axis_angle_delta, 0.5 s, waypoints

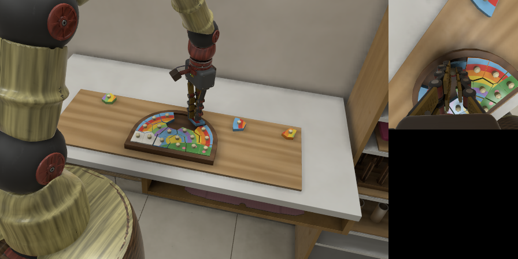R 594 -69 65, -1 0 -100, -57 -82 0, 9. Base. Camera -235 -397 792, 69 28 -67, 42 -91 5

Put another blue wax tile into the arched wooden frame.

position: 0.2 -0.4 -1.2; rotation: 0.07 -0.16 -0.99 0.8; gripper: 0.0
base: 0.0 0.0 0.0
